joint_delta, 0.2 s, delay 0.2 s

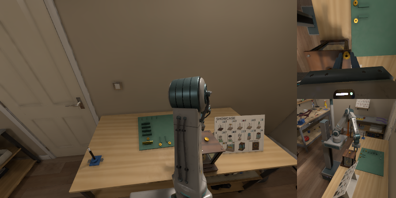R joints -9 27 -47 116 26 48 34, 440 -210 226, 0 0 -100, 100 7 0, 23. Torso joints 599. Base. Camera 12 143 810, 83 -7 -55, -9 -100 0

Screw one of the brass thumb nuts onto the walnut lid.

R412562369502606539934489 B500500500
